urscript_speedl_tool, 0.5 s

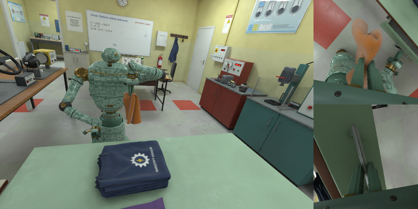R -376 774 820, 23 39 -89, -10 92 38, 10. L -152 400 1018, 3 99 -13, -70 -7 -71, 8. Base. Camera 1459, 5 41 91, 99 -13 0

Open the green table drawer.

speedl(in_tool([0.001, 0.042, -0.099, 0.00, 0.00, 0.00]), a=5) # right
rq_move(239) # right
speedl(in_tool([0.000, 0.000, 0.000, 0.00, 0.00, 0.00]), a=5) # left
rq_move(245) # left
set_base([0.000, 0.000, 0.000])
